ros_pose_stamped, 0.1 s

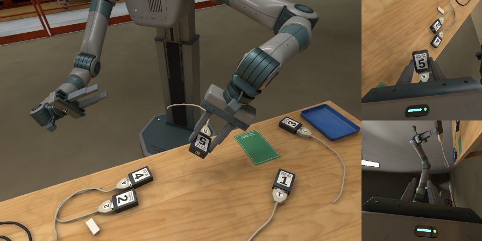R 583 55 208, -42 84 33, -45 13 -88, 36. L 638 461 164, 18 -44 -88, 12 -88 46, 49. Camera 1059 636 645, -66 -37 -65, -43 90 -7
right_pose: {position: {x: 0.5830, y: 0.0548, z: 0.2085}, orientation: {x: -0.577, y: -0.031, z: 0.323, w: 0.750}}
right_gripper: {position: 0.0361}
left_pose: {position: {x: 0.6379, y: 0.4608, z: 0.1637}, orientation: {x: 0.966, y: 0.078, z: 0.073, w: 0.233}}
left_gripper: {position: 0.0490}

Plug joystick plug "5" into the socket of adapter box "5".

right_pose: {position: {x: 0.5829, y: 0.0547, z: 0.2084}, orientation: {x: -0.577, y: -0.031, z: 0.323, w: 0.750}}
left_pose: {position: {x: 0.6391, y: 0.5032, z: 0.1560}, orientation: {x: 0.987, y: 0.013, z: 0.060, w: 0.147}}
left_gripper: {position: 0.0390}
